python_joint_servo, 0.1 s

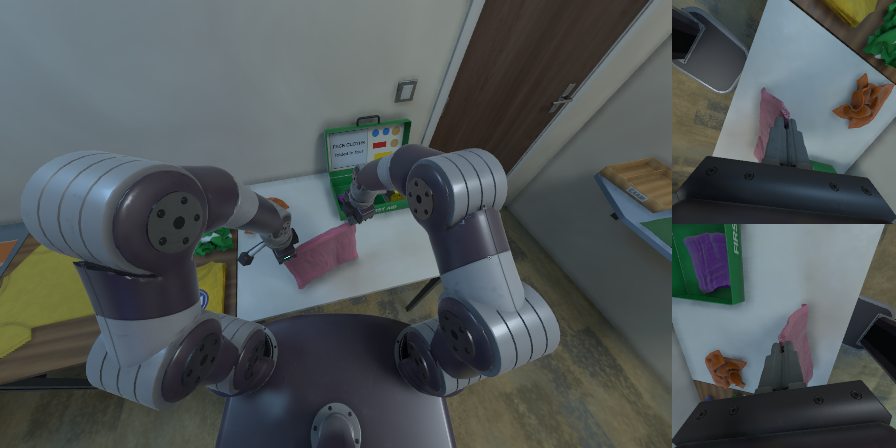R joints -18 5 41 88 4 35 -105, 449 -56 252, 15 9 -98, -85 -49 -18, 4. L joints -14 -5 25 131 -20 22 -28, 324 153 251, 16 9 -98, 85 49 19, 4. Torso joints 733. Base. Head 0 54. Camera 14 0 839, 58 0 -81, 0 -100 0
right.servo_j([-0.306, 0.096, 0.721, 1.535, 0.073, 0.615, -1.840])
right.gripper.move(0.004)
left.servo_j([-0.246, -0.089, 0.438, 2.290, -0.350, 0.386, -0.482])
left.gripper.move(0.004)
torso.move(0.733)
base.move(0.000, 0.000, 0.000)
head.move(0.001, 0.950)

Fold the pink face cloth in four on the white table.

right.servo_j([-0.317, 0.157, 0.709, 1.478, 0.065, 0.614, -1.824])
right.gripper.move(0.005)
left.servo_j([-0.205, -0.044, 0.442, 2.260, -0.386, 0.351, -0.485])
left.gripper.move(0.006)
head.move(-0.001, 0.949)
